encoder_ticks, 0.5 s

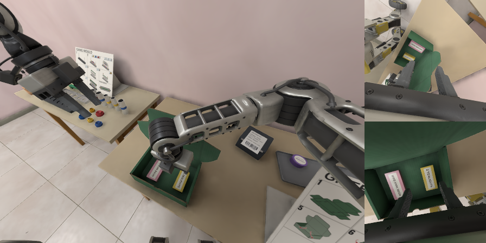R joints 83 4 -101 110 -105 89 -50, 303 31 131, 11 -10 -99, -38 -92 5, 59. L joints 94 74 -76 109 -67 93 -50, 383 284 320, 0 -35 -94, 100 1 0, 44. Torso joints 470. Base. Head 3 46. Camera 121 4 544, 70 4 -72, 5 -100 0
2997,2098,894,3303,855,3056,1479,59,3116,2893,1178,3293,1288,3112,1474,44,470,0,0,2048,2081,2569

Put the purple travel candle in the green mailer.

3008,2348,871,3543,886,3057,1481,59,3117,2892,1179,3293,1288,3112,1475,44,470,0,0,2048,2082,2568
